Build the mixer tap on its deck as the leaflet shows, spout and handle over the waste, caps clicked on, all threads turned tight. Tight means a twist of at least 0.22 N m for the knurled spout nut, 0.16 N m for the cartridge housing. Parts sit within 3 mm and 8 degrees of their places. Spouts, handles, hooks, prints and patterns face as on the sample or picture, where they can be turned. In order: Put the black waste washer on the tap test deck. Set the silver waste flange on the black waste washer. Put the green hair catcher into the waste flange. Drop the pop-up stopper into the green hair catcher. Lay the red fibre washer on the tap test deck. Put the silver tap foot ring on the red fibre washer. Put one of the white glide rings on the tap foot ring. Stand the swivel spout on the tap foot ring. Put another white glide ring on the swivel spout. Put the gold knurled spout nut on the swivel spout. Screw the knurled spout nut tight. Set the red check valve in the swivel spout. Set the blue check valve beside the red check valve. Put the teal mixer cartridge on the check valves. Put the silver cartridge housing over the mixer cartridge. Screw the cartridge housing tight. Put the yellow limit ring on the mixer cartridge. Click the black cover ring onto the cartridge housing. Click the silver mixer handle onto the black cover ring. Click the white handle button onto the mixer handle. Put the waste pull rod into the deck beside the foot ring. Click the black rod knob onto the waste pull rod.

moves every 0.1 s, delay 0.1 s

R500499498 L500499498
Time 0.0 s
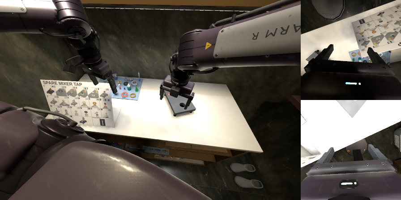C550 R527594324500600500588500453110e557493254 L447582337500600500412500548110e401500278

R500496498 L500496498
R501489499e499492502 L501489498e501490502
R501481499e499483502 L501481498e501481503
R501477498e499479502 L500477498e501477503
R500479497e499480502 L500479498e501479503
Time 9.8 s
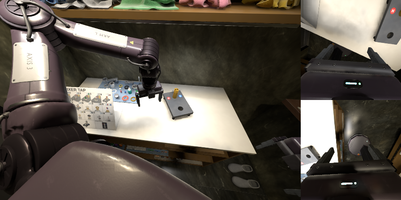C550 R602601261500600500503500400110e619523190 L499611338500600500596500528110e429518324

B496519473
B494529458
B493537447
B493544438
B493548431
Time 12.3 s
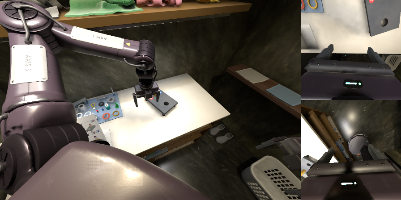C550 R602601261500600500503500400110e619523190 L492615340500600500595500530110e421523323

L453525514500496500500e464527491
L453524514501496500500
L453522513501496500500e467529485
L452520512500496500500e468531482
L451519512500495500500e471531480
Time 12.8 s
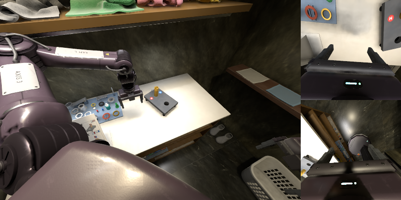C550 R602601261500600500503500400110e619523190 L467628348500600500593500537110e402539315

L450517511500495500500e474529478
L449515511501495501500e477525478
L448513510501495501500
L449511509500495500500
L448509509500494500500
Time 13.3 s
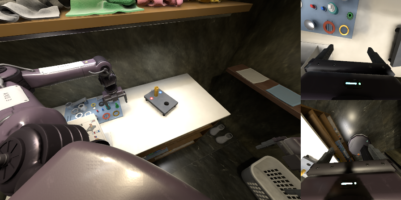C550 R603601261500600500503500400110e620523190 L442637354500600500589500545110e391550304

L448508509501494501500
L448507508501494501500
L448506508500494500500e493501490
L448506508500494500500
L447507508500494501500
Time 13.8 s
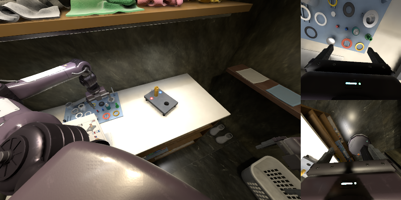C550 R603601261500600500503500400110e620523190 L410642360501600500583500556110e385555293

L449506508501495501500
L455506507501495501500
L462505505500495500500
L473503504500497500500
L483501502
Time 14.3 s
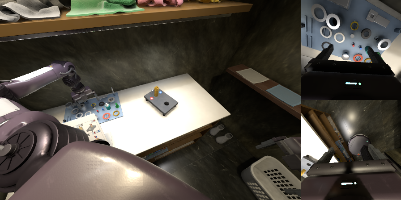C550 R603601261500600500503500400110e620523190 L385646364501600499577500564110e386554294

L492499501501499501500
hold
hold
hold
hold
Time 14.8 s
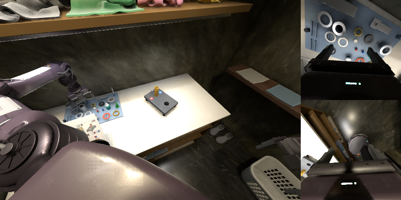C550 R603601261500600500503500400110e620523190 L382646365500600500576500564110e386554295

hold
L501499498
L502499498
hold
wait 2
L496504486500505500461
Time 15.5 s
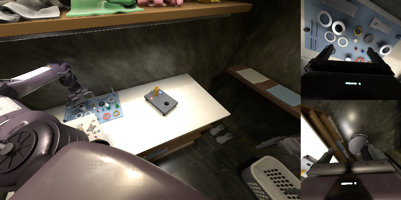C550 R603601261500600500503500400110e620523190 L382646365500600500576500564110e386554294

L492509472500510500500
L488513459500514499500
L486515452500517499500
L486516452500517500500
L487516457500516500500
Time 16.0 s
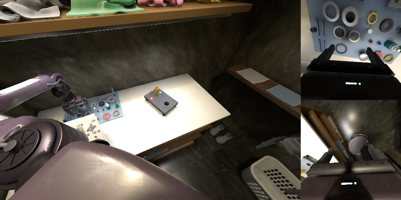C550 R603601261500600500503500400110e620523190 L376654344500600500591500542089e380556276

L491514468500512500500e496501477
L495512480500507500500
L498509491500504500500
L499507496
hold
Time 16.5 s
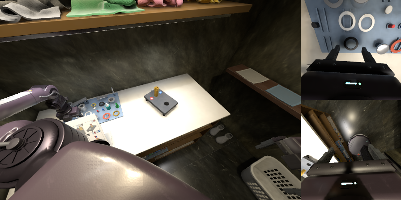C550 R603601261500600500503500400110e620523190 L373661334500600500596500529071e379556270

hold
L501499499
hold
L501499499500499500500
L500499499500495500500
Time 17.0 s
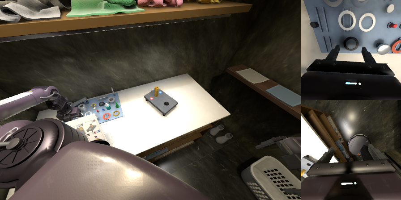C550 R603601261500600500503500400110e620523190 L373661334500600500596500530071e379556270

L500499499501491500500
L501499499501488500500
L501499499500487500500
L500500499500487500500
L500500499500487500500e500506500
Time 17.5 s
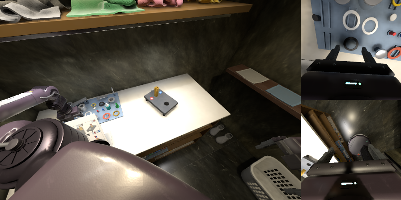C550 R603601261500600500503500400110e620523190 L373661335500600500587500550071e379557269

L500500498500487500500
L500499498500487500500
L501499498500487500500
L501500499500487500500
L500500499500487500500
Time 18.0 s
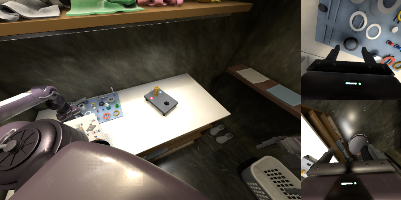C550 R603600261500600500503500400110e620523190 L373661334500600500572500570071e379558269

L500499499500487500500
L501499499500487500500e501507497
L501499499500487500500
L500500499500488500500
L500501498500489501500
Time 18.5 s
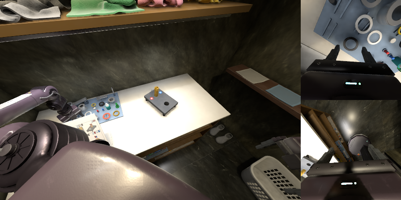C550 R603601261500600500503500400110e620523190 L373662334501600500554500584071e379561268

L501508499501493501500
L501515499501497500500
L500515499
L500512499
L500508498
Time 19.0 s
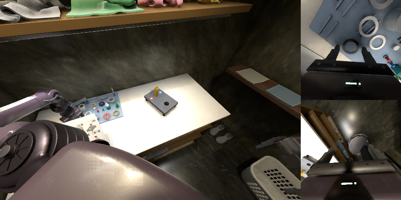C550 R603601261500600500503500400110e620523190 L373668334500600500547500588071e379562270

L500504499500500500500
L501501499
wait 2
L500500498500500500460
L500500498500500500460
L500500498500500500460
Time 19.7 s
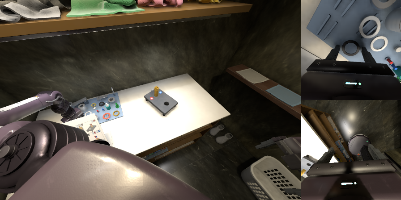C550 R603601261500600500503500400110e620523190 L373670335500600500547500589071e380562271

L500500498500500500460
L500500498500500500460
L500500498500500500490
L500500498500500500490
L500500498500500500490
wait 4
L500486498
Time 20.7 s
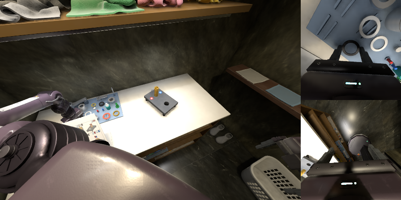C550 R603601261500600500503500400110e620523190 L373670335500600500547500588057e380562271

L501472499e498498489
L508465501e498494491
L518466502500501500500e498488496
L533476507500503500500e499485508
L547488511500504500500e501488515
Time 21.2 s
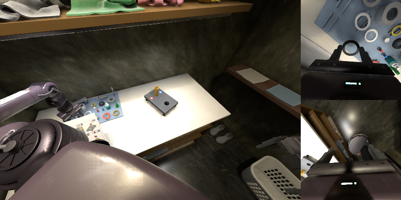C550 R603600261500600500503500400110e620523191 L381653336500600500548500588057e379556268

L553494512500504500500e503496522
L554496512500503500490e504499524
L554496511500503500490e506501528
L554495511500504499490
L554495512500504499500
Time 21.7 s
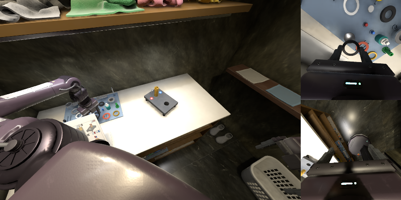C550 R603601261500600500503500400110e620523190 L410652343500600500554500584055e381556281

L554496511500504500500
L554496512500504500500
L553496512500504499500
L553495511500504499500
L553495511500504500500
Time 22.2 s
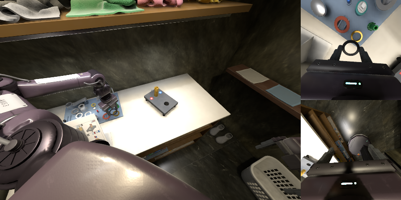C550 R603601261500600500503500400110e620523190 L437651350500600500560500580055e388553298

L554495512500503500500
L554495512500503500500
L553496512500504500500e539494536
L554496512501504499500e542493532
L554495512501504499500e545492529
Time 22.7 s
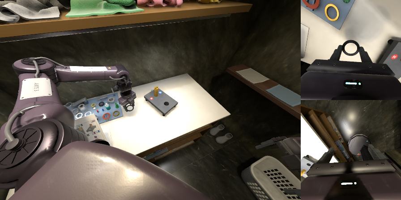C550 R602601261500600500503500400110e619523190 L466649357500600500565500576055e406551319

L553495512500504500500e550494527
L552495512500504500500
L553496511500504500500
L553496512501503500500
L553496512501503500500
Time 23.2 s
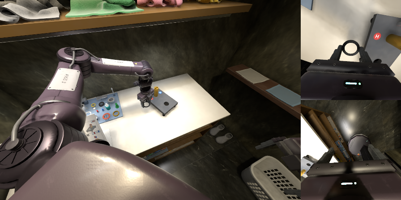C550 R602602261500600500503500400110e619523189 L498647364499600500571501571055e437548334

L553497512500503499500
L552498511500503499500
L550500511
L545501510501501500500
L533504507501501500500
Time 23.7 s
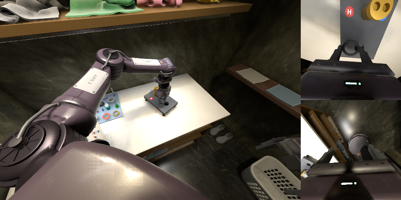C550 R602601261500600500503500400110e619523189 L524646370500600499574501568055e461551335

L520505505
L508506503
L501506501
L498504500
L498501499
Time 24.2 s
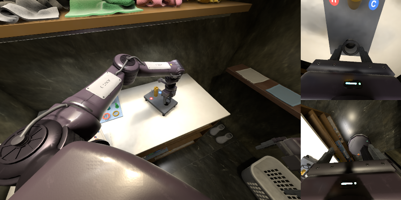C550 R602601261500600500503500400110e619524189 L532650373500600500574500567055e475554332

hold
hold
hold
hold
L497499499
L496499499
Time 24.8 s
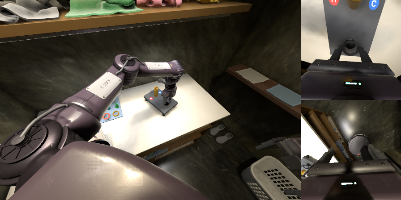C550 R602601261500600500503500400110e619524189 L532650373500600500574500567055e475554332

L496499499
hold
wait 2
L498500499
L498501499
hold
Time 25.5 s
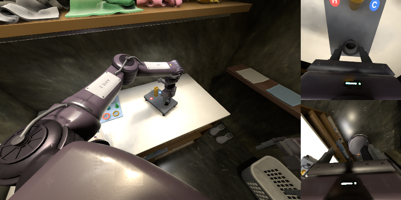C550 R602601261500600500503500400110e619524189 L532650373500600500574500567055e474554332

hold
hold
L498507499
L498515499
L498515499
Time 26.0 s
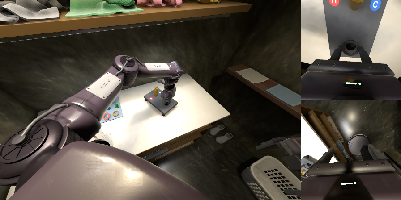C550 R602601261500600500503500400110e619524189 L532654373500600500574500567055e475557332

L498510499
L498507499
L498504499500500499512
hold
L498500499500500500500
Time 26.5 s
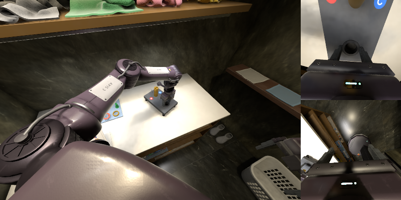C550 R602601261500600500503500400110e619524189 L531657373501600500574500567055e476559332

hold
hold
hold
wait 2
L496488499
L490477500500500500504e490483504
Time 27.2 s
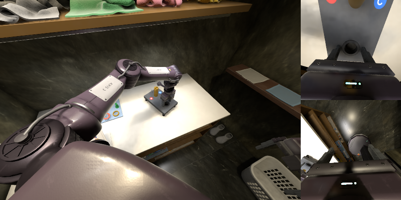C550 R602602261500600500503500400110e619524189 L531656373500600500574500567067e475558332

L478476502
L464484502
L453491504
L448496506
L446500505499501500500
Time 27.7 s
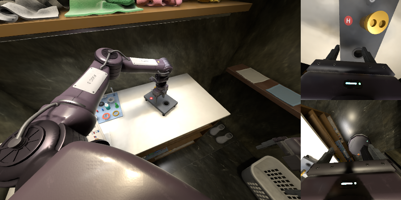C550 R602601261500600500503500400110e619523189 L515648375500600500574500567071e460550335

L447502505
L447503505
L447504505
L447504505e468498493
L448503505e471497492
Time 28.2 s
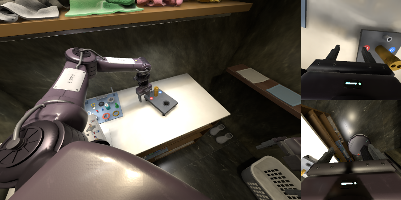C550 R602601261500600500503500400110e619523189 L483650378500600500575500566071e433549333

L448503506e472499491
L447504506e472500490
L447503505
L448503505501501500500
L448503505
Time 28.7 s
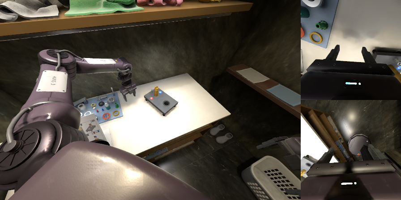C550 R602600261500600500503500400110e619523189 L457651381500600500575500566071e420548328

L448503505
L449503505
L449503505
L452503505
L458503503
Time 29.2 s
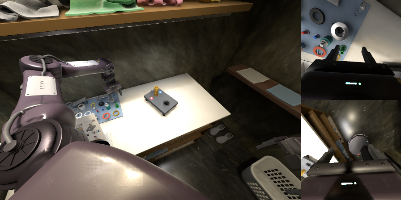C550 R602600261500600500503500400110e619523189 L427654385501600500575499566071e408550321

L469504502
L481506501e501508501
L491506500e503508503
Re500498502 L497506499e504506503
hold
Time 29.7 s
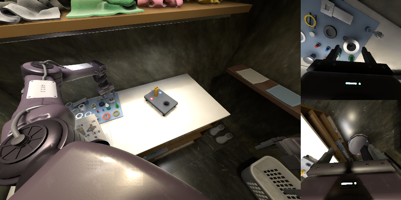C550 R603602261500600500503500400110e620524190 L417658386500600500575500566071e407555320

hold
L500497499500500500500
L500499498
L500500498
L501503498
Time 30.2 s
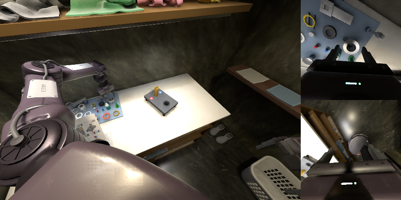C550 R602601261500600500503500400110e620523189 L417658386500600500575500566071e407554320

L501507498
L500507499
L500505499
L501503498
L500501498
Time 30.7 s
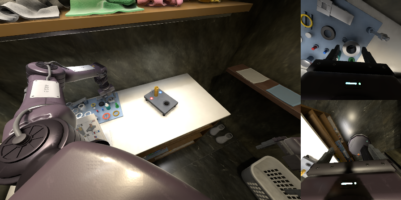C550 R602601261500600500503500400110e620523189 L417661386500600500575500566071e408555321

L500500499
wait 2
L500499498500500500460
L500499498500500500460
L500498498500500500460
L500498499500500500460
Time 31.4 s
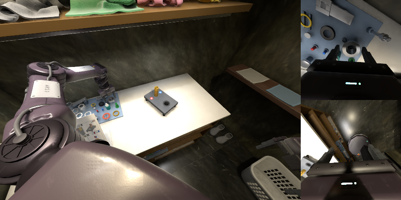C550 R602601261500600500503500400110e620523189 L417662386500600500575500566070e409555321

L500499498500500500460
L501499499500500500490
L501499499500500500490
L500499499500500500490
hold
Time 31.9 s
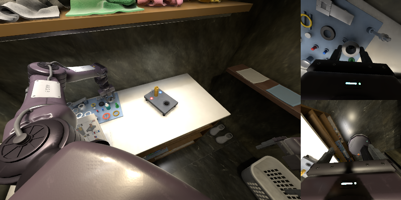C550 R602601261500600500503500400110e620523190 L417662386500600499575500566056e409556321

hold
hold
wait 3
L501499498
L502499498
L503499498
